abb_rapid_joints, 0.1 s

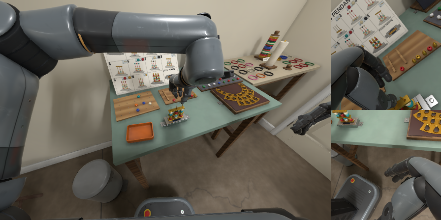R joints -51 79 75 112 134 -111 22, 265 -434 1015, -60 47 -65, 79 25 -56, 96, tips 17 -13 122, 29 106 123, 6 107 125, -18 107 121. L joints 113 37 -79 99 -104 94 -79, 477 -77 981, 7 1 -100, -96 -28 -7, 23, tips 17 -27 123, 25 -67 125, 6 -66 124, -13 -40 67. Torso joints 512. Base. Head -2 46. Camera 130 -3 1267, 69 -3 -72, -4 -100 0
T_ROB_R: MoveAbsJ [-50.9,79.3,75.0,112.1,133.7,-110.5,22.0], vmax, fine, tool0;
T_ROB_R: g_MoveTo 96.0;
T_ROB_R: Set_thumb [16.9,-12.7,121.9];
T_ROB_R: Set_index [29.1,106.0,123.5];
T_ROB_R: Set_middle [5.6,107.0,124.6];
T_ROB_R: Set_ring [-18.0,106.8,121.1];
T_ROB_L: MoveAbsJ [113.1,36.7,-79.4,98.8,-103.9,94.3,-79.2], vmax, fine, tool0;
T_ROB_L: g_MoveTo 23.0;
T_ROB_L: Set_thumb [17.0,-26.8,123.5];
T_ROB_L: Set_index [25.3,-66.7,124.6];
T_ROB_L: Set_middle [5.6,-66.0,124.3];
T_ROB_L: Set_ring [-13.1,-40.1,67.2];
Set_torso [511.6];
Set_base [0.0,0.0,0.0];
Set_head [-2.1,46.1];

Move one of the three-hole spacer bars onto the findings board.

T_ROB_R: MoveAbsJ [-50.8,79.4,74.9,112.0,133.6,-110.5,21.9], vmax, fine, tool0;
T_ROB_L: MoveAbsJ [112.0,38.2,-79.6,103.4,-103.5,94.7,-76.4], vmax, fine, tool0;
T_ROB_L: g_MoveTo 22.6;
T_ROB_L: Set_thumb [17.1,-26.8,123.5];
T_ROB_L: Set_index [25.2,-66.7,124.6];
T_ROB_L: Set_middle [5.6,-66.2,124.3];
T_ROB_L: Set_ring [-13.1,-40.1,66.7];
